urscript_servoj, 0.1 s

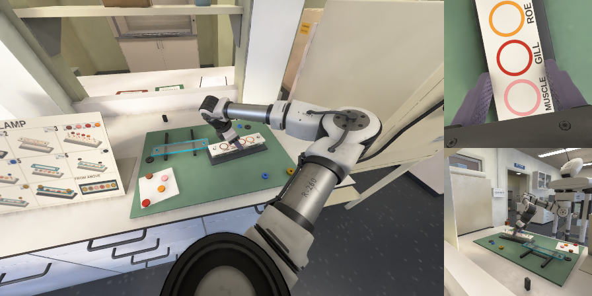R joints 48 109 -95 112 -97 97 129, 735 -40 62, 19 -46 -87, -92 -40 1, 59. Torso joints 624. Base. Head 3 46. Camera 251 4 517, 70 3 -71, 5 -100 0
servoj([0.8456, 1.9089, -1.6649, 1.9604, -1.6925, 1.6954, 2.2483])
rq_move(118)
set_torso([0.624])
set_base([0.000, 0.000, 0.0000])
set_head([0.0474, 0.7952])

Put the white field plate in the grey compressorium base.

servoj([0.8427, 1.9012, -1.6758, 1.9616, -1.7013, 1.6905, 2.2556])
rq_move(140)
set_base([0.000, 0.000, 0.0001])
set_head([0.0500, 0.7949])
